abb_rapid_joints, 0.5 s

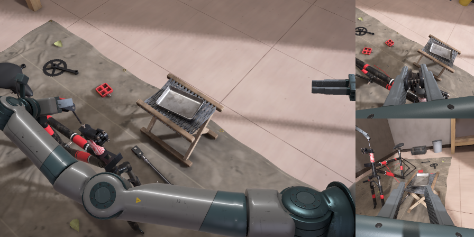R joints 25 23 -13 101 -94 66 -28, 649 -88 587, 33 91 -26, 85 -41 -33, 45. L joints 66 80 -45 41 113 -82 -44, 561 821 712, 65 -31 -70, -15 -95 28, 28. Torso joints 343. Camera -166 537 1596, 58 -7 -81, -11 -99 1
T_ROB_R: MoveAbsJ [25.1,23.2,-13.0,100.9,-94.2,66.3,-28.3], vmax, fine, tool0;
T_ROB_R: g_MoveTo 44.8;
T_ROB_L: MoveAbsJ [66.0,79.6,-45.4,40.6,113.3,-82.1,-43.8], vmax, fine, tool0;
T_ROB_L: g_MoveTo 28.1;
Set_torso [343.2];

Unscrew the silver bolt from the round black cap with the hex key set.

T_ROB_L: MoveAbsJ [66.0,77.7,-44.5,36.1,114.2,-85.0,-49.1], vmax, fine, tool0;
T_ROB_L: g_MoveTo 0.0;
